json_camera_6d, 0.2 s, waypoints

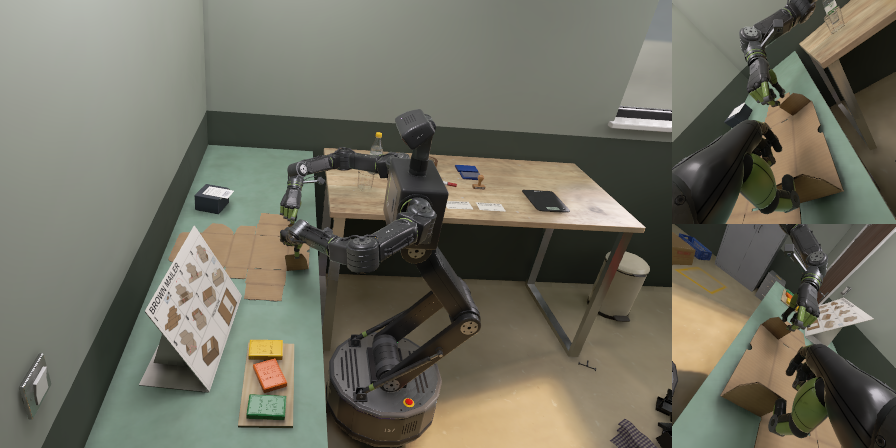R -171 0 2072, -11 94 31, -6 30 -95, 22, tips 16 21 106, 17 73 107, 6 43 74, -10 40 66, -21 39 60. L -153 97 1912, -14 73 66, 23 68 -70, 22, tips 17 -21 106, 16 -73 108, 6 -44 74, -10 -41 66, -21 -40 59. Base. Camera 1130, 9 -86 -50
{"right": {"position": [-0.171, 0.000, 2.072], "rotation": [0.992, 0.127, -0.022, -0.060, 0.303, -0.951], "gripper": 0.022, "thumb": [0.016, 0.021, 0.106], "index": [0.017, 0.073, 0.107], "middle": [0.006, 0.043, 0.074], "ring": [-0.010, 0.040, 0.066], "little": [-0.021, 0.039, 0.060]}, "left": {"position": [-0.153, 0.097, 1.912], "rotation": [0.963, -0.052, 0.265, 0.229, 0.677, -0.699], "gripper": 0.022, "thumb": [0.017, -0.021, 0.106], "index": [0.016, -0.073, 0.108], "middle": [0.006, -0.044, 0.074], "ring": [-0.010, -0.041, 0.066], "little": [-0.021, -0.040, 0.059]}, "base": [0.000, 0.000, 0.000]}

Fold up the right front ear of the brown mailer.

{"right": {"position": [-0.170, 0.001, 2.072], "rotation": [0.992, 0.127, -0.022, -0.060, 0.303, -0.951], "gripper": 0.022, "thumb": [0.016, 0.021, 0.106], "index": [0.016, 0.073, 0.108], "middle": [0.006, 0.043, 0.074], "ring": [-0.010, 0.040, 0.066], "little": [-0.022, 0.040, 0.059]}, "left": {"position": [-0.154, 0.097, 1.913], "rotation": [0.963, -0.052, 0.265, 0.229, 0.677, -0.699], "gripper": 0.023, "thumb": [0.017, -0.021, 0.106], "index": [0.016, -0.073, 0.108], "middle": [0.007, -0.044, 0.074], "ring": [-0.010, -0.041, 0.066], "little": [-0.022, -0.040, 0.059]}, "base": [0.000, 0.000, 0.000]}
